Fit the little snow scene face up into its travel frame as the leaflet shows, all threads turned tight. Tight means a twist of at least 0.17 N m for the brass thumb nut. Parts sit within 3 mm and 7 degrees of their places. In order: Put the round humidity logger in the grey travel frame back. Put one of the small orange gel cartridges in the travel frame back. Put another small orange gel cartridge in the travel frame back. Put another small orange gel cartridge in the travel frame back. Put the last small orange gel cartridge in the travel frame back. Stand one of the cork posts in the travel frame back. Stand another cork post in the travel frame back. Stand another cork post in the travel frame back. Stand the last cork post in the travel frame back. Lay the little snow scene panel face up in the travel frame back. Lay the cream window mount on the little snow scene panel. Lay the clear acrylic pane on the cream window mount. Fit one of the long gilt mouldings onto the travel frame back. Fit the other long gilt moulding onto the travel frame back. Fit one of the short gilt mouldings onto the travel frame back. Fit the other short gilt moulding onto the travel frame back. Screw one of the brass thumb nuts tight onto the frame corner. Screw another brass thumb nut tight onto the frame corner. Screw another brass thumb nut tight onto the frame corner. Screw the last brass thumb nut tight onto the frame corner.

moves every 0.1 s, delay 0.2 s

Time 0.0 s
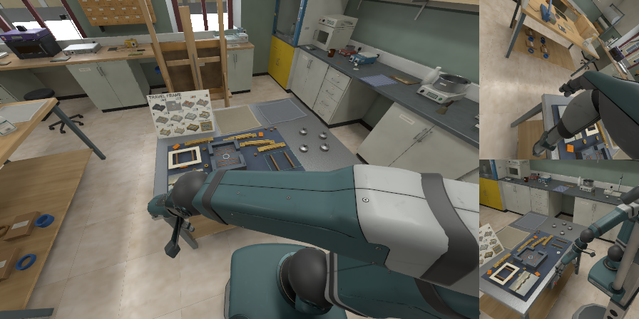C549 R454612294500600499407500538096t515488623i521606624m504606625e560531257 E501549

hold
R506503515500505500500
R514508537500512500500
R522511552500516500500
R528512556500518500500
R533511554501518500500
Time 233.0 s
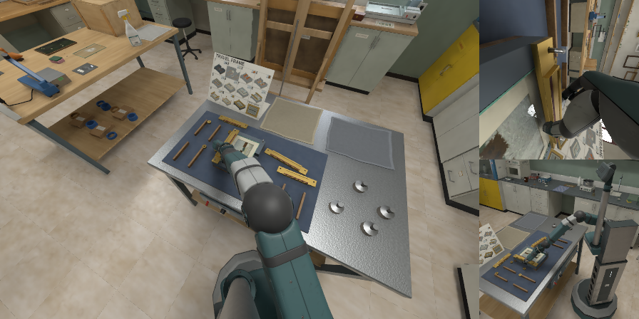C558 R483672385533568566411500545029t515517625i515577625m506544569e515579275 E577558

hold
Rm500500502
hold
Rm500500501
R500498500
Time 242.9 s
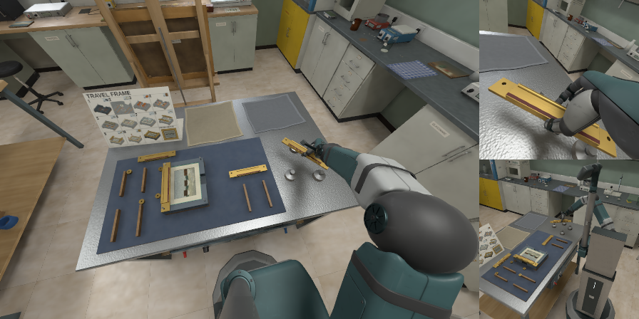C558 R582658364474594523567500575019t515524625i515570625m506545563e555556261 E577558

Rt502510498 B431500499
B429500499
R500500500 B427500499
B427500499
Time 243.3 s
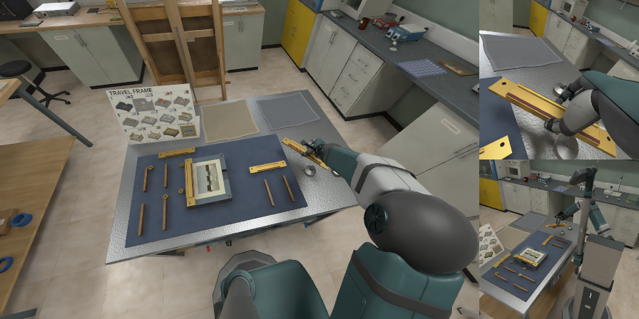C558 R582658364474594523567500575019t516524625i515570625m506545563e559556262 E577558

B426500499
B425500499
B424500499
B424500499
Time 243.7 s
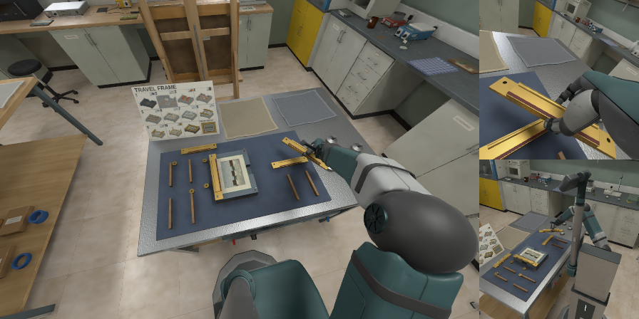C558 R582658364474594523567500575019t516524625i515570625m506545563e555556261 E577558

B425500499
B425500499
B427500499
B428500499
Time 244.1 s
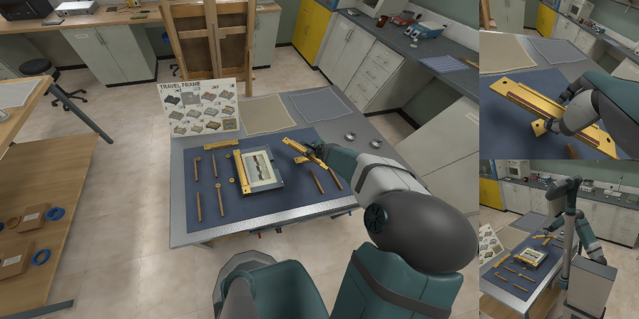C558 R583658364474594523567500575019t516524625i515570625m506545563e559556262 E577558

B430500499
B432500499
B435500499
B438500499
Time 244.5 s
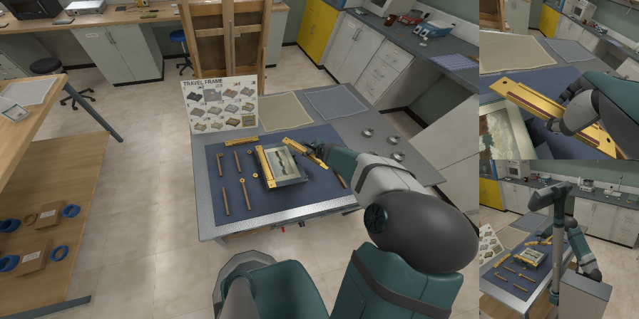C558 R583658364474594523567500575019t516524625i515570625m506545563e559556262 E577558

B441500499
B445500499
B449500499
B452500500
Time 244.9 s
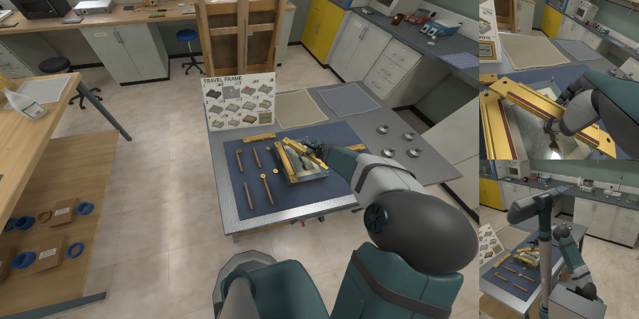C558 R583658364474594523567500575019t516524625i515570625m506545563e556556261 E577558

B456500500
B461500500
B466500499
B470500499
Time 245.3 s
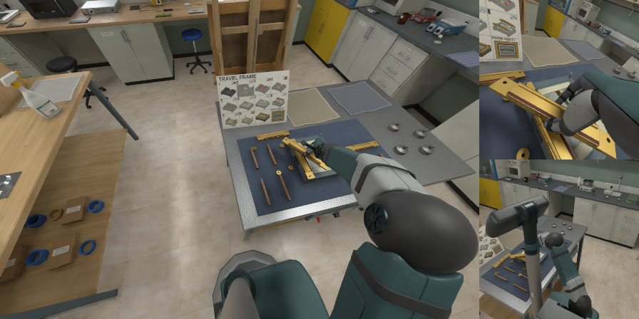C558 R583658364474594524567499575019t516524625i515570625m506545563e559556262 E577558

B475500500
Rt500510498 B480500500
B485500500
B490500500
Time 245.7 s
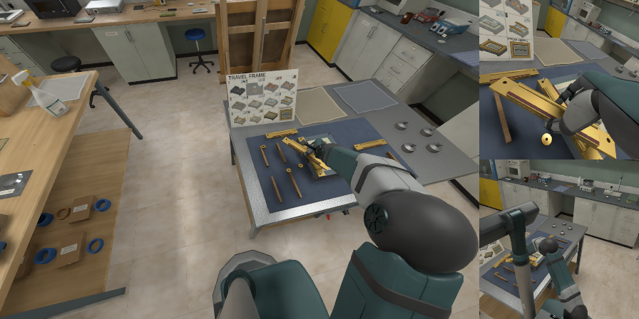C558 R583658364474594524567499575019t516524625i515570625m506545563e559556262 E577558

hold
hold
hold
hold
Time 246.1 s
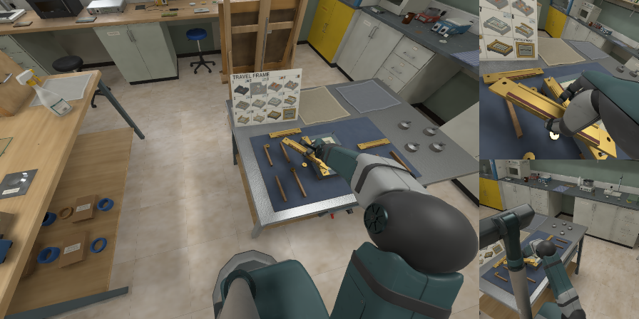C558 R583658364474594523567500575019t515524625i515570625m506545563e559556262 E577558

hold
E495499
E474496
E443490
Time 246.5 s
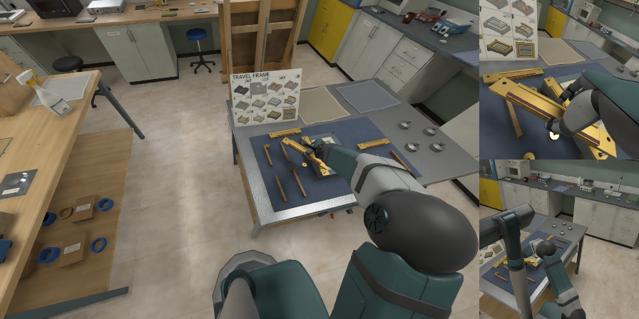C558 R582658364474594523567500575019t515524625i515570625m506545563e559556262 E577558

E410485
E387481
E381480
E394482
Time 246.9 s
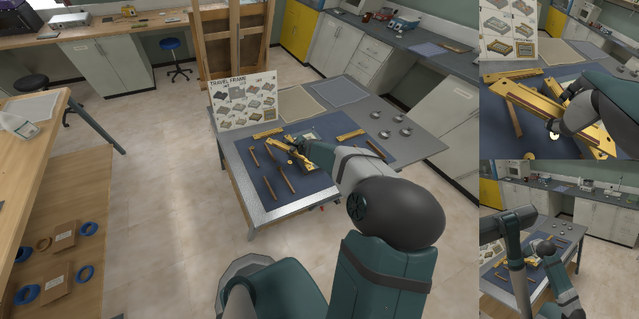C555 R548659380469594516546500589019t515524625i515570625m506545563e551557275 E563556

E424487
hold
hold
hold
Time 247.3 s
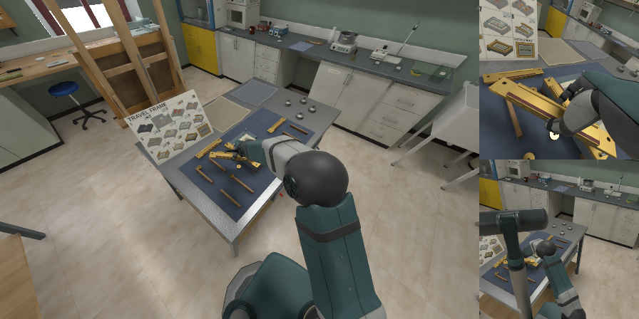C551 R481660385465594501503500600019t515524625i515570625m506545563e529558291 E537551

hold
hold
hold
hold
R509487509501504502500
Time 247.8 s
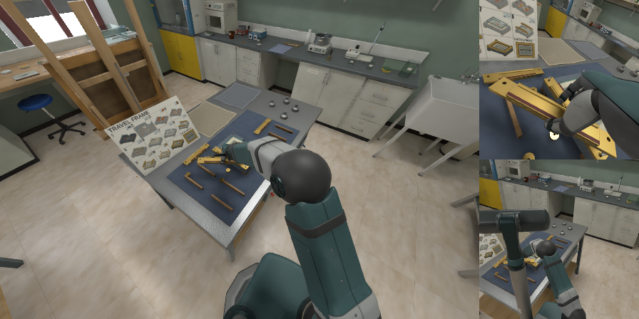C551 R478660384465594501501500600019t515524625i515570625m506545563e528558291 E536551

R518477520501509505500
R527481529502513507500
R532492535503515509500
R535498539503516510500
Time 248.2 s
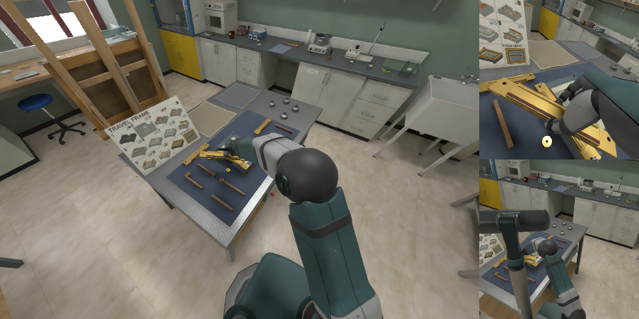C551 R484654392460591506512499599019t515524625i515570625m506545563e531557292 E536551

R536499539503515510500
R536498539504515510500
R536499539504515510500
R536500538504514510500
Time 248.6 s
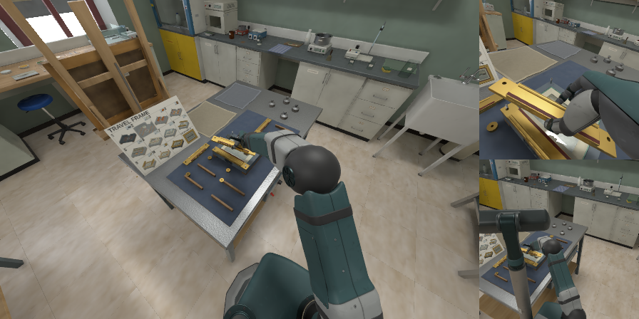C551 R500653411449583523537498593019t515524625i515570625m506545563e536563299 E536551

R536499538504514510500
R536499538505513510500
R534499536505512509500
R522500523503508506500
